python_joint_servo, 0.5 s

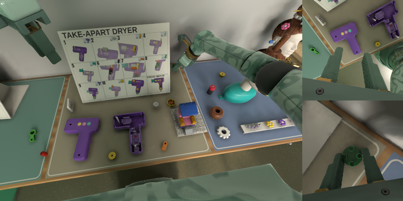R joints 73 29 -72 51 102 -64 -17, 679 -225 30, 31 35 -88, 74 -67 0, 31. L joints 118 43 -84 110 155 -128 74, 438 179 349, 0 0 -100, -67 -74 0, 33. Torso joints 283. Base. Head -9 57. Camera 158 -11 545, 53 -8 -84, -15 -99 0
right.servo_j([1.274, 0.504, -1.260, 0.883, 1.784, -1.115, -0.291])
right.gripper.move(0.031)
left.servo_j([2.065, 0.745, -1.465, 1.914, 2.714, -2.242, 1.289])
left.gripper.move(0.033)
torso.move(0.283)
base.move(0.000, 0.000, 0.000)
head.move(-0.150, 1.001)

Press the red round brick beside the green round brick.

right.servo_j([1.448, 0.610, -1.290, 1.093, 1.873, -1.306, -0.066])
right.gripper.move(0.021)
left.servo_j([1.856, 1.007, -1.430, 2.176, 2.500, -2.144, 1.198])
